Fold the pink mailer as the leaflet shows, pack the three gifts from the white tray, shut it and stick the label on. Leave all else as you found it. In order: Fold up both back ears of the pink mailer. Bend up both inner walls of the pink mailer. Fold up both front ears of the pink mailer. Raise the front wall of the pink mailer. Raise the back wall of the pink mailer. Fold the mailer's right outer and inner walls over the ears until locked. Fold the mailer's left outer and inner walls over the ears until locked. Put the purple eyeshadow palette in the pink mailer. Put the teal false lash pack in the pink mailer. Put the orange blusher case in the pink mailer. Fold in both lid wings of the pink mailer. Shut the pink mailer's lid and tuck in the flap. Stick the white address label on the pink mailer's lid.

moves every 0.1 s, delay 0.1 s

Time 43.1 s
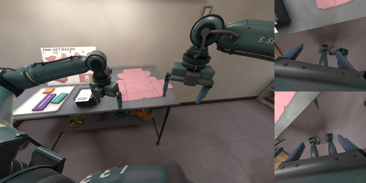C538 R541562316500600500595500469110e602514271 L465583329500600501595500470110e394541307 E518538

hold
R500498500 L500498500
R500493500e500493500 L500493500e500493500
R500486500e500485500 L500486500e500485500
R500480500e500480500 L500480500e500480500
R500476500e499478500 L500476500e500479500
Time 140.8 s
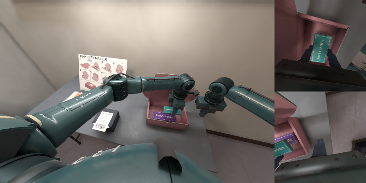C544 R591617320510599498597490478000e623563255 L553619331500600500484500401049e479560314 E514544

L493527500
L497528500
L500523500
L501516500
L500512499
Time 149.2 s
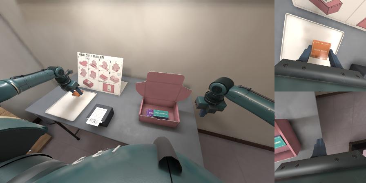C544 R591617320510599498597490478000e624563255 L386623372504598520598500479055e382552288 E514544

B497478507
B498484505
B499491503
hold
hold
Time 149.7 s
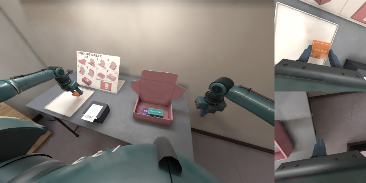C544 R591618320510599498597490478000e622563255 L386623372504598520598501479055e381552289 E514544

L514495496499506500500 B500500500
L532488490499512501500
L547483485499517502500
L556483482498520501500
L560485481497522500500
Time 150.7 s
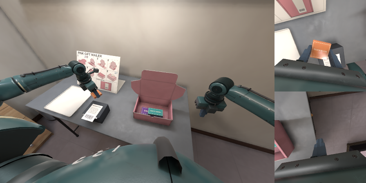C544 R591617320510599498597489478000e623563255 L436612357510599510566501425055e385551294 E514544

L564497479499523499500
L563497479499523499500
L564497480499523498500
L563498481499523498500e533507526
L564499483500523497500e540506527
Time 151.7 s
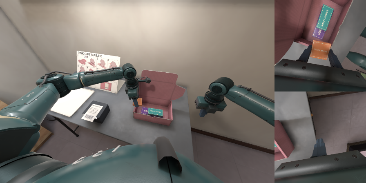C544 R591617320510599498597489478000e622563255 L505612342519598496486499401055e426561319 E514544

L517514505501507498500
L507513503
L502508501
hold
hold
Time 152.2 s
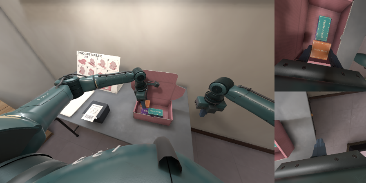C544 R591617320510599498597489478000e623563255 L512618344520598495477500403055e431564320 E514544

hold
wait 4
L500512500
L501524500
L501530500e504510497
L500529499501501500500
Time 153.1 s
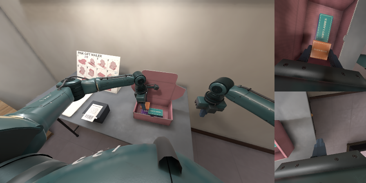C544 R591617320510599498597489478000e623563255 L513627344520598495477499403055e432567319 E514544

L499523500
L499517500
L500511500
L500511499500499501513
hold
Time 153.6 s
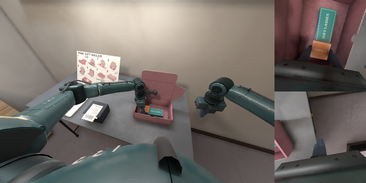C544 R591617320510599498597489477000e623563256 L513634345522598496477501403055e433570318 E514544

L499511499
hold
hold
hold
hold
R497491508501486506530 L500484500
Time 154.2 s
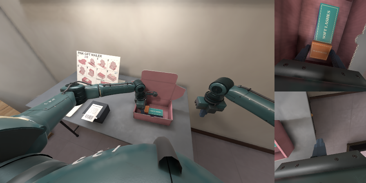C544 R591618320510599498597490478000e623563255 L512636344520598496477500403068e433571317 E514544

R493482516502472511500 L500468500500500500462
R492477520503466513500 L496453500499500499500
R490476522505464514500 L489446499499500497500
R490476522508463514500 L474449497499500494500e465478498
R490475522510463513500 L460456497498500492500
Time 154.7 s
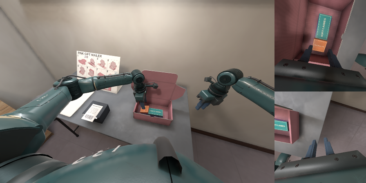C544 R587607329487599503594511532030e622560258 L509615343524597495477501403042e423561318 E514544

R490475521512464512500 L454461507497500491500
R490476521514464512500 L454464520497501490500
R491477522517465511500 L458465531497500490500
R490478522518467511500 L463468539497500491500
R488486520517472509500 L476474546498500491500
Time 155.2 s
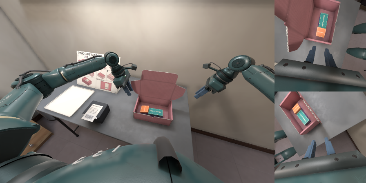C544 R581593341459591511549512587030e619559264 L485593352540591491477501403030e404555311 E514544

R486496518514479506500 L489483548498500492500
R488505512508488503500 L503497538498500494500
R491509505 L511508525499500496500e522501511
R495506501 L513514512e514502506
L510513504
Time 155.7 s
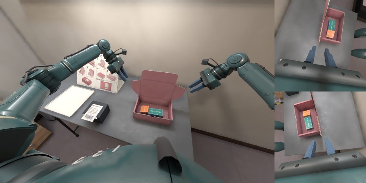C544 R575594348449585513523500597030e615562267 L483589372552585488477500403030e414554317 E514544

R500500500
L501503500
hold
hold
hold
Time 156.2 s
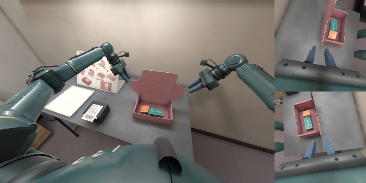C544 R575593348449585513524499597030e615561267 L485592372551585488477500403030e415555317 E514544

hold
R493513502e498503501 L508513497
R486525504500500501490e495508502 L516525495500500499490
R485526504 L516526496
R489519503500500500473 L511519498500499500472
R494510501 L506510498
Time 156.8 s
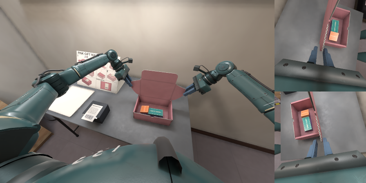C544 R569603349448585513524500597011e613565268 L491602371552585488477500403011e418560317 E514544

hold
hold
R499501500500502500500 L500500500500498500500
R498501496500511500500 L500500496500489500500
R496501491501522500500 L499500490500477500500
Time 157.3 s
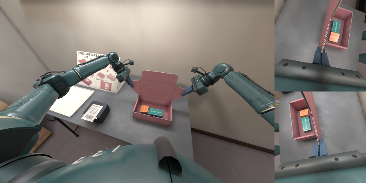C544 R569604348449585516531500595002e614566266 L491603370552585493485501401002e415560316 E514544

R492501487501531500500 L500500485500469500500
R490501486500536500500 L502500483499465500500
R487501487500537501500e505514481 L506500483498463500500
R485501489500537500500e492529490 L509499483498462500500e495510493
R484501491500538500500e480537499 L510500484498462500500e509527495
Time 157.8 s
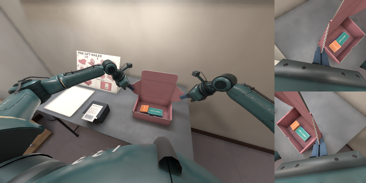C544 R563604342471584545583500555002e618573254 L493603361546584528550502413002e403562308 E514544

R482501494500542500500e472532510 L514500486498459500500e526539499
R480501496500545500500 L517500487498455500500e540536506
R481501499500543501500 L517500490499457500500
R483502501501538500500 L516500493499462499500
R488505499505526499500 L511503494503474498500
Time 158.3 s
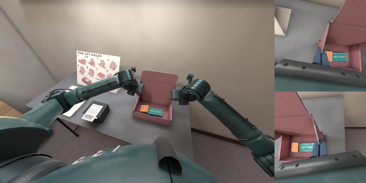C544 R553604340511584553598500480002e600586265 L501603355513584553597501474002e423578311 E514544

R493508495511515498500 L505506492509486496500
R496511492515506497500 L500509489514494496500
R498513490518502496500 L498511489517498496500
R498516489521501494500 L497514488520499495500
R498519488524501493500 L497517488523500494500
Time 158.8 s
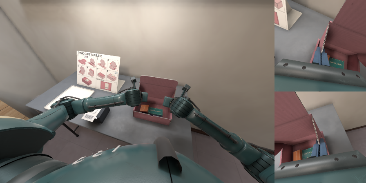C544 R550609335523563574594504467002e600594256 L501608350512563577599497487002e421586305 E514544

R500521488526499493500 L496518489525501495500e485515480
R501521490525497492500 L496518491526502496500e488513481
R502519492521496491500 L496517494522504498500e490510484
R502516494516496491514 L496513496517504500500e492506489
R501510497509497494500 L498507498510503500500
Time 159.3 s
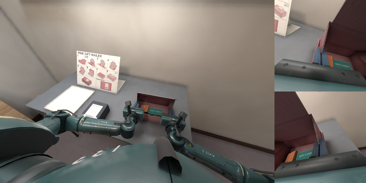C544 R550619331524524594597502474006e603599242 L499618346520523595598498480002e414592295 E514544

hold
hold
R500500499 L500500500
R498498491
R496495481
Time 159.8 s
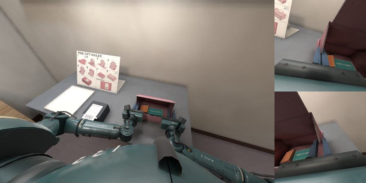C544 R550619329524521595597501475016e603599240 L499618345521521595598499478002e414593295 E514544

R495494475
R497495473
R511494475
R527493479499500499500
R532487487487497492500e534469491
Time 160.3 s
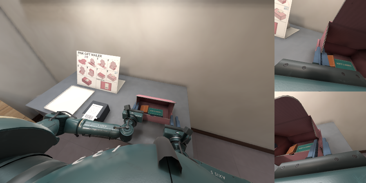C544 R555616315524521595597501475016e610596231 L499618345521521595598499478002e414593295 E514544

R529479493473493483540e533463503
R523475498468489480540e525467508
R519475502469487482540
R516475506471486484540
R511475511472483486540
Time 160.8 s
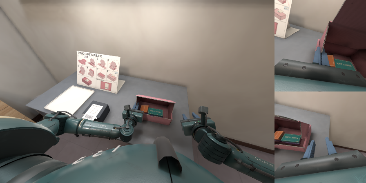C544 R567603315519561577593463506044e623577237 L499618345521521595598499478002e414593295 E514544

R507475514471482488532
R505473518470479489500
R501471522468474490500
R492474522467471493500
R480479520467468496500e475468554
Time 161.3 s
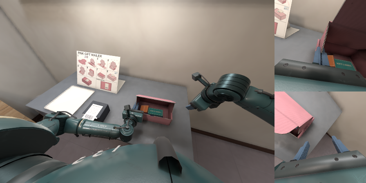C544 R568588325509592537567467566076e620561261 L499618345521521595598499478002e414593295 E514544

R470487516469467500500e473460549
R464494513471468503500e469458544
R456498513479476504500e463465540
R447499514488486503500e458479535
R441501514495494502500e454492531
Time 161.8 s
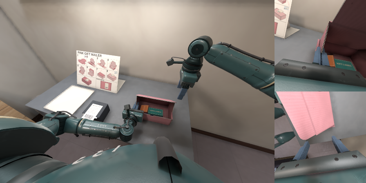C544 R546584333498600494525506597076e601542284 L499618345521521595598499478002e414593295 E514544

R441504515499498501500e454497526
R450506513
R461506510
R474505507
R482505504
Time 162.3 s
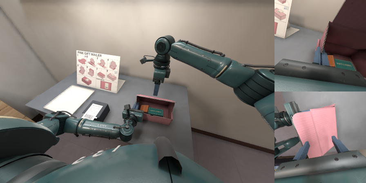C544 R522586339498600493523508597076e580542295 L499618345521521595598499478002e414592295 E514544

R490503503
hold
R500500500
hold
hold
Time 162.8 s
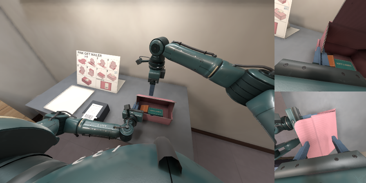C544 R519587340498600493523507597076e578542295 L499618345521521595598499478002e414592295 E514544

R501503500499501500500
R501506500
R500510496497501500500
R498513491495501501500
R497518490493500502500
R497522491491500502500
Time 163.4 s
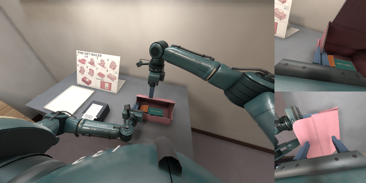C544 R519591338497599487525513596076e577546295 L499618345521521595598499478002e414593295 E514544

R498525493491500502500 L500499500500500500500
R499525497492500502490
R500521501503500499500
R502516504517501496483e516499496
R502511505524501494500e521496494
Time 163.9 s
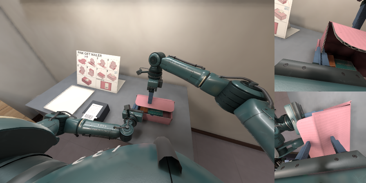C544 R518602335496598481524520595063e578551294 L499618346521521596598499479002e414592295 E514544

R503510506524500493486 L501499499
R502509507523500494500
R503507508521500495490
R503506507518500495491
R503505506516500496500 L501499499500500500514
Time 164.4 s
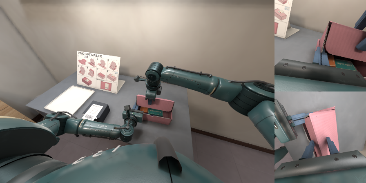C544 R519606339506597523524476594037e584550292 L499619346521521596598499479002e414593295 E514544

R502504505510501497497
R501502503504501499500
hold
L499501500
R501502501501500500500 L497499492
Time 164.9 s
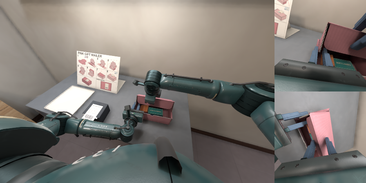C544 R519606340509593535523464590034e585551292 L499618345521521596598499479016e414593295 E514544

R501503500502500499500 L495496483
R501504499503500499500 L493495477
R500505498504500498500 L491494475
R500509496507501497500 L480494482e481493494
R500512495512501497500 L467495493500500500514e469482495
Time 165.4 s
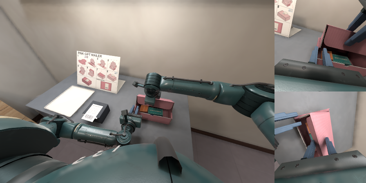C544 R519608339510591540523458588034e585552292 L495616335521521595598499479016e409593291 E514544

R499516494515500496500 L462496505501501502500
R499518493516500495507e494507501 L463497510502502506500
R499518493512500496500 L455497509506505518500
R498516493507500498519 L442497503509508532500
R498511492494500502500 L437496491511509538500
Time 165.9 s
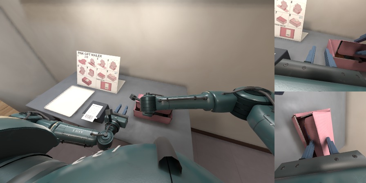C544 R518615335516577561519436575047e582556292 L472614337522519596594520474030e387574285 E514544

R498504491480500505516 L438494480512510539500
R498502491477500506500 L442493469512509540500
R498503491482500505503 L447494462513509539500
R498508491489500503500 L452502459513509538500
R498512494495500502497 L454512460513508537500
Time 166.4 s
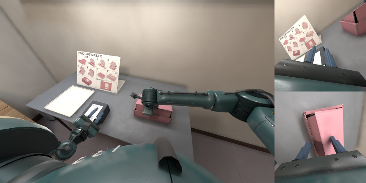C544 R517618331510593537523462590068e584557291 L440611321526516595547584473030e371549268 E514544

R499515496497500501500 L462518467511506531500
R500516498497500500500 L472519476508504524500
R500515499496500501500 L482517485506503517500
R500512500496500501500 L489513490504502512500
R501497499 L495507495502501506500
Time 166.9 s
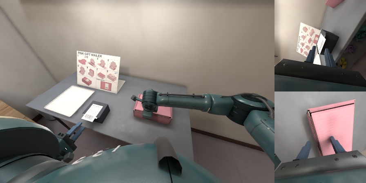C544 R517625329508595530524469592065e584561290 L424619307527514595500599486030e371549266 E514544

R502479498499501501465 L498503499
R511472502498511504500
R522475507496525508500e517491495
R530483512496534510500e522495491
R534490515495538511500 L500500500
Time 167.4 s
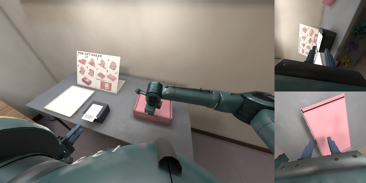C544 R523614331506597524549476584038e591556288 L423620306527514595496599487030e371549266 E514544

R535495515495540510500
R536495515494541509500
R536495515494541507500
R535495515494540506500
R532496514494537505500e506497497
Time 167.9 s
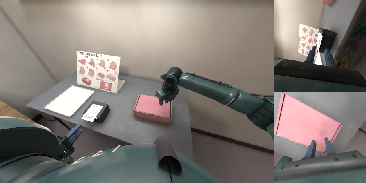C544 R543611339503600509596495526030e598558283 L423620306527514595496599487030e371549266 E514544

R529496512495533504500
R523496510496526502500
R516498507496518501500
R508499504498510500500
hold
